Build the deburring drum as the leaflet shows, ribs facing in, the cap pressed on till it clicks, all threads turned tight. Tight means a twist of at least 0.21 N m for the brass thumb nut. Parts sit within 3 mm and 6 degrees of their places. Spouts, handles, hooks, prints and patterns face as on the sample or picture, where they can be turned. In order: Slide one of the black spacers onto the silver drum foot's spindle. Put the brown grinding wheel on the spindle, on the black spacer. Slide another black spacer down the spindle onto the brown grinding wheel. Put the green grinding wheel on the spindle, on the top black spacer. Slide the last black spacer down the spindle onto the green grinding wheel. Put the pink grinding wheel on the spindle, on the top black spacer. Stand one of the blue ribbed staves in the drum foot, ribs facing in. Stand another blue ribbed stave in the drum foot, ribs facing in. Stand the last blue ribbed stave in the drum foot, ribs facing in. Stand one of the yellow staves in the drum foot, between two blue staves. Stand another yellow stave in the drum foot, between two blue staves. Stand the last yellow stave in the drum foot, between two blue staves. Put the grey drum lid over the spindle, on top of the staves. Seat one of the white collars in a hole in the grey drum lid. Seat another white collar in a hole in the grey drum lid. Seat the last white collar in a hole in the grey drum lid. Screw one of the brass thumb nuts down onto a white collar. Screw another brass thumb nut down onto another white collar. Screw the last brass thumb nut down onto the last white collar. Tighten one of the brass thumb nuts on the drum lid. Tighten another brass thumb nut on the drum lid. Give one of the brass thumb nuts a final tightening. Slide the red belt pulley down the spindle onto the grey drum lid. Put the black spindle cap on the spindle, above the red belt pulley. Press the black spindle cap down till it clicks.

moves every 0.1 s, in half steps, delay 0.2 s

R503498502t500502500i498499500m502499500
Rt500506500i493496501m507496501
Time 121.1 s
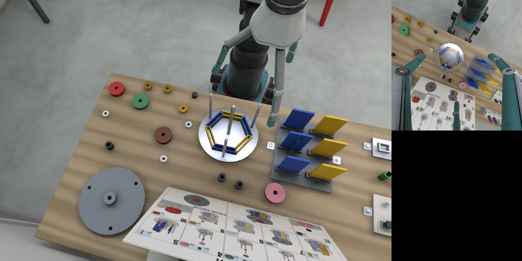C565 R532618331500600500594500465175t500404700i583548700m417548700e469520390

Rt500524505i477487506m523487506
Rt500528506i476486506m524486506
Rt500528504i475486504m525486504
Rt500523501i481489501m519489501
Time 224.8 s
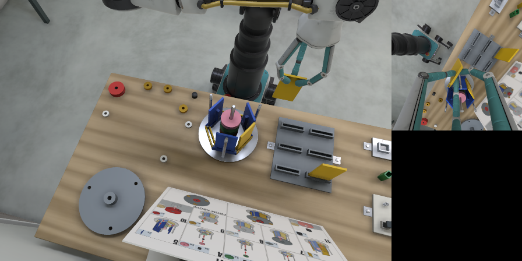C565 R554635345501600499475499403010t500491699i511505700m488505700e470573358

R371560493
R405544491
R449524493
hold
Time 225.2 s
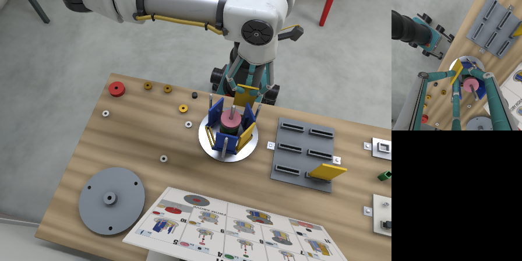C565 R529647345501600500475500403010t500491699i511505700m488505700e446582369

hold
hold
R502498501
R502498501
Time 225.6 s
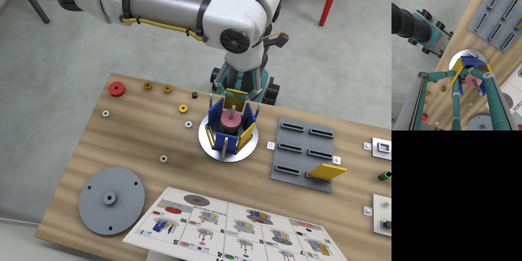C565 R525649345500600500475500403010t500491699i511505700m488505700e441584373

hold
hold
R504498501
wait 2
R506500499499500502500
R506502495496498505500
R507504493496498509500
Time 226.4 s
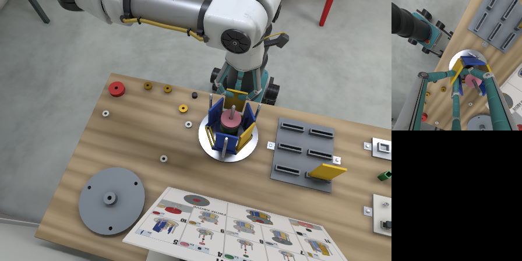C565 R525649345500600500475500403010t500491699i511505700m488505700e441584373

R509504491495498511500
R509506491495498511500e519486487
R506508495e509492494
R504510498497500500500e499500502
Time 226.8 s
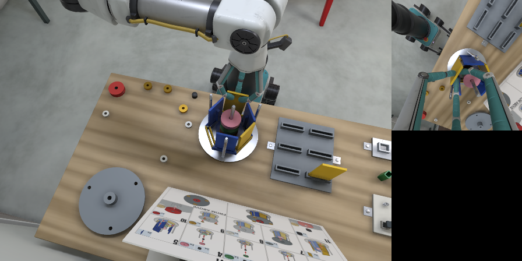C565 R525650343496600498476497403010t500491699i511505700m488505700e444583371

R502510501497500493500
R502508501497500490500
R499508502497500490500
R499510502497500493500
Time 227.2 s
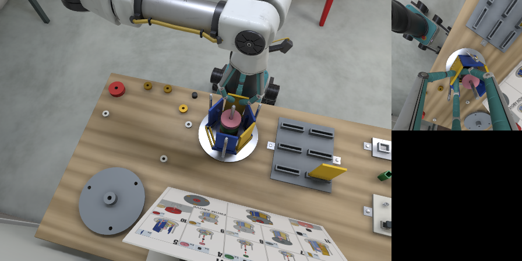C565 R525652342495600496476495403010t500491699i511505700m488505700e445582370

R498512503499500494500
R499512502
R499512502
R499512502
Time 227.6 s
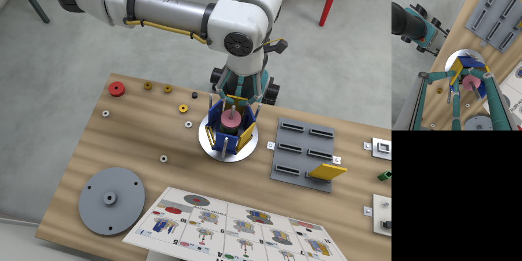C565 R525654342500600495476495403010t500491699i511505700m488505700e441585372

R499512502498500499500
R500508503
hold
hold
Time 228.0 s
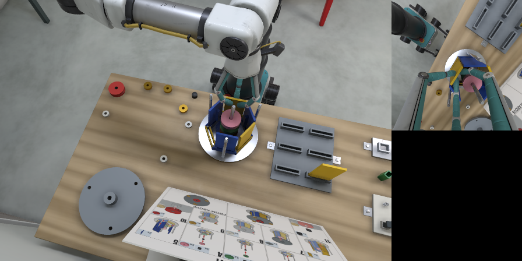C565 R524656342501600495476495403010t500491699i511505700m488505700e440586373

hold
Rt500507498i500501500m500501500
R502498501t500502499
R502494501t500499500i501499500m500499500
R502490501t500497500i501498500m499498500
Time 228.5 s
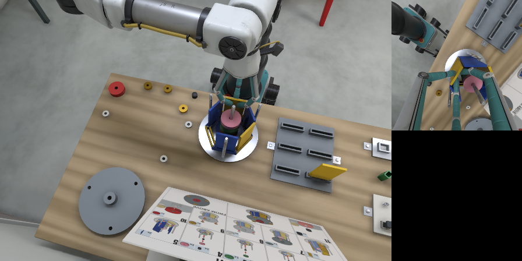C565 R524656343501600494476495403010t500491699i511506700m488506700e440587374

R504476501t500498500i502499500m498499500
R504458501500502500500t500498500i503501500m497501500
R511430495502504501500t500494500i505503499m495503499
R521414485502510501500t500490500i507504499m494505499
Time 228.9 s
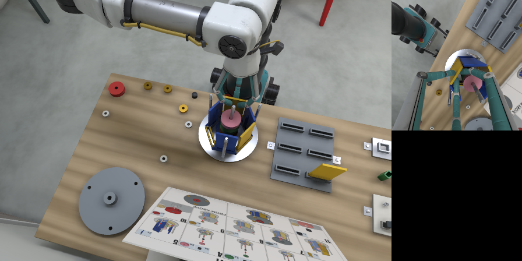C565 R524655343501600494476495403014t500489699i513506701m487506700e440586374

R550422462502524501500i505503500m496503500
R580446437503540500500t500496501i502502500
R610472412503556500500m500501500
R628488398503566500500
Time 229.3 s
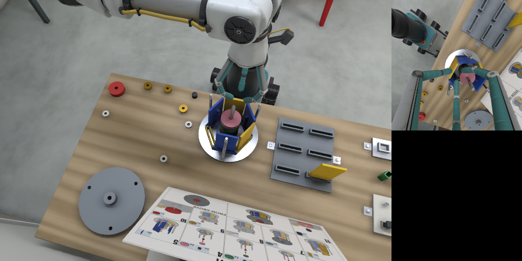C565 R527644340500600495471495404031t500479699i520510700m481511699e443580371

R637494392503570500500
R638498390501572498500
R638500390501572498500
R637502389501572498500
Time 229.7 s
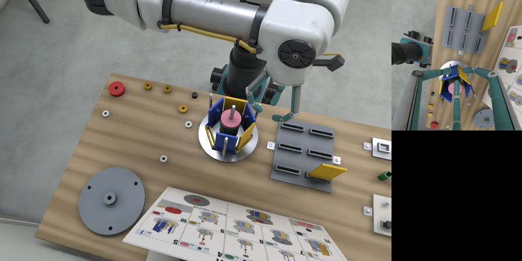C565 R545640325499600498441498419032t500478700i520511700m481511699e464577359

R634514392501570498500
R625530398498566499500
R600544419498554499500
R571546443497540498500
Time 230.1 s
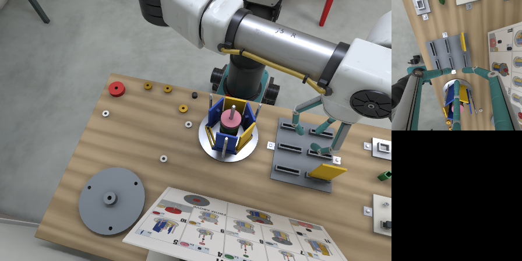C565 R567641308499600501414500448032t500478700i520511700m481511699e492576352

R538532468
R516516485
hold
hold
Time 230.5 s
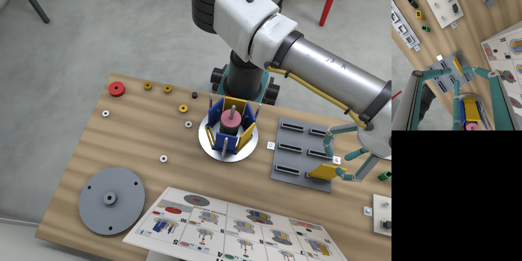C565 R581648296500600501404500472032t500478700i520511700m481511699e511580352

hold
hold
hold
hold
R499498504
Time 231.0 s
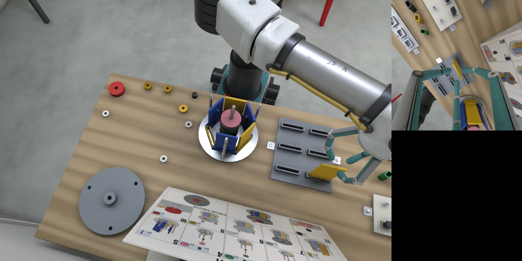C565 R582648295500600500404500473032t500478700i520511700m481511699e512581352

hold
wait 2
R499512502
R498526503
R496540502
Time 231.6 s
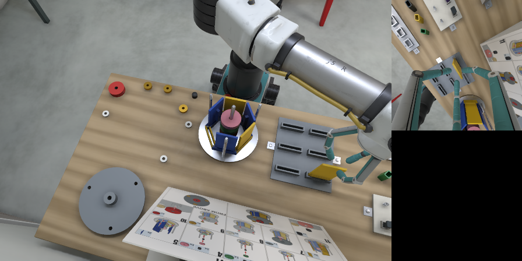C565 R581648296500600500404500473032t500478700i520511700m481511699e511581351

R499544502
R499538502
R500530503
hold
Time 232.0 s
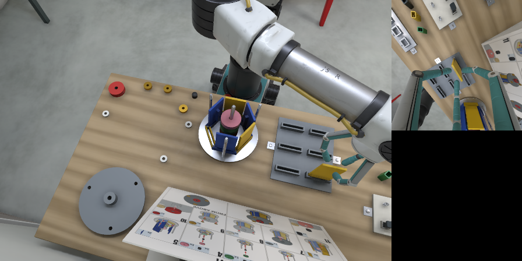C565 R581654296500600500404500473032t500478700i520511700m481511699e511584351

hold
R500500503
hold
hold
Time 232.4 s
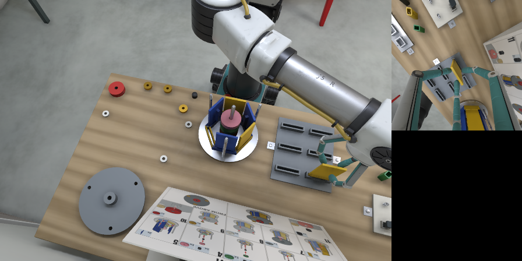C565 R581658296500600500404500473032t500478700i520511700m481511699e510586351

Rt500507500i489494497m506496501
hold
Rt500507500i489494496m506496500
Ri490494496
Ri490494497
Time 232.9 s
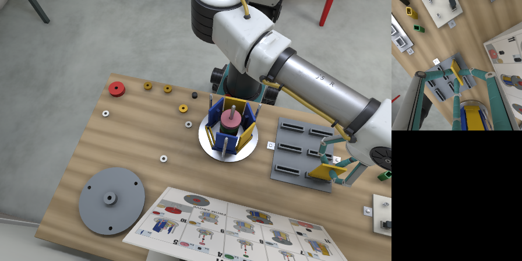C565 R581658296500600500404500473016t500485700i510506697m486508700e510586351

Rt500502499i490494496m503499499
Rt500504498i489494495m506499498
Rt500505498m508499498
Rt500506498m509500497
Rt500507498m510500497
Rt500507498m511500497
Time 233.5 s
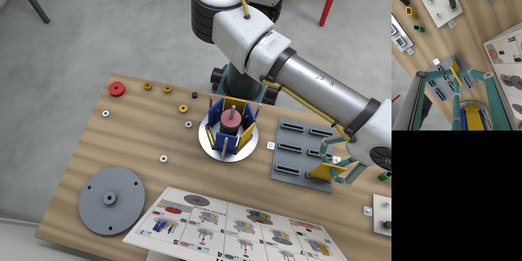C565 R581658296500600500404500473011t500486699i506503696m487506700e510586351

hold
hold
R500488503
R500478503
R500456503
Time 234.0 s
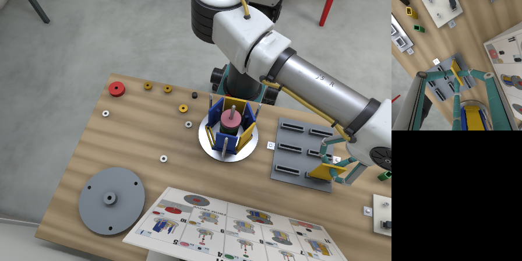C565 R581658296500600500404501473010t500487699i507504696m489507699e510586351

R498438503499502502500
R485420507499506502500
R468412514500514500500
R434408526500526500500
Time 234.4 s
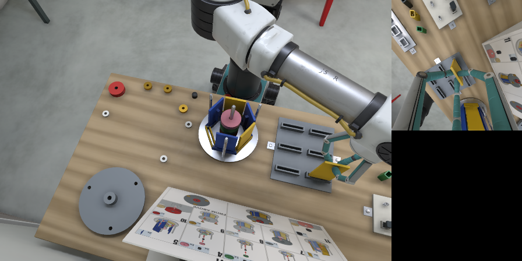C565 R581653296500600500404500473010t500488699i507504696m489507699e510583351

R401410542500540500500
R373410553500550500500
R355410561502558501500
R349410562503560500500
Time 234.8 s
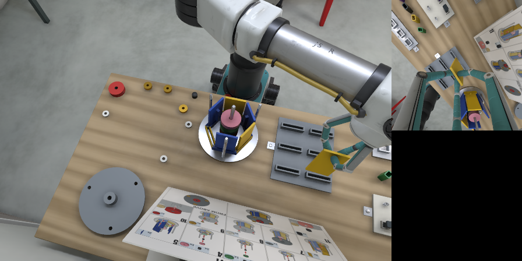C565 R573639299500600500401500485009t500488699i507504696m489507699e501575352

R348412563503560500500
R348422563502562501500
R348436563502562501500e362466565
R348458563502562501500
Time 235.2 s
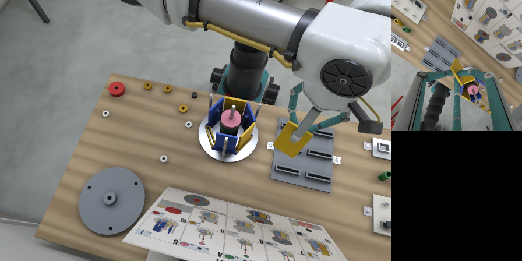C565 R549625308501600500401501517009t500488699i507504696m489507699e475568357

R351480563502560501500
R361514560502556501500
R378546553502550501500
R411586537502538501500
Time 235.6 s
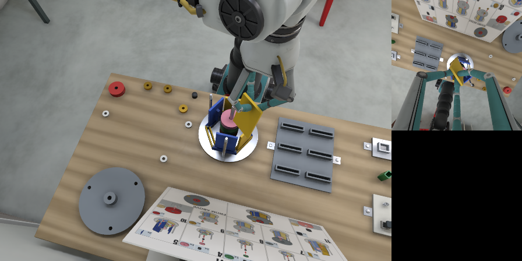C565 R524616318501600499413501550009t500488699i507504696m489507699e453564369

R446618523502524501500
R476634512
R494634505502504501500
R500608503
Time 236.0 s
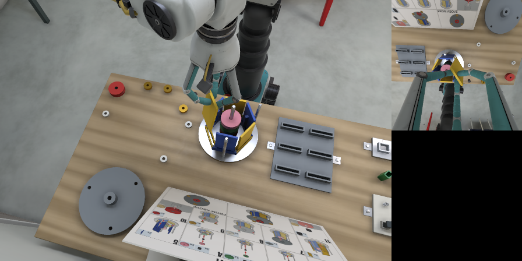C565 R507628325500600499427501569009t500488699i507504696m489507699e437570378

R503578502
R503542502
hold
R503504502
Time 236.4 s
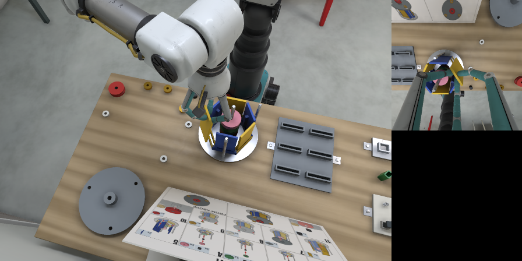C565 R505647326500600500429500570009t500488699i507504696m489507699e435580379

hold
hold
hold
hold
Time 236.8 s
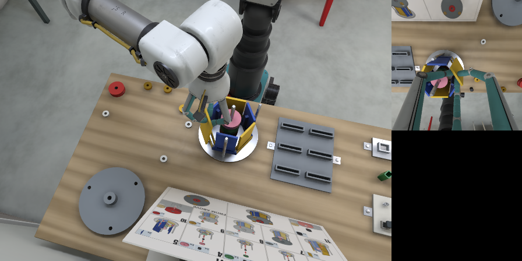C565 R505650326500600500429500570009t500488699i507504696m489507699e435582379

R504496501
R506496499
hold
hold
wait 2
